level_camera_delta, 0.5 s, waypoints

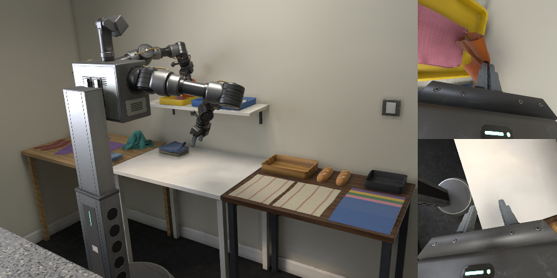R -96 585 1923, -28 85 44, 64 -17 74, 50. L -150 336 2562, 13 79 60, 46 -58 67, 4. Base. Camera 1645, -2 29 96, 100 6 0

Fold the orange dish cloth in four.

R500500500 L496512496500500500502 B500500500
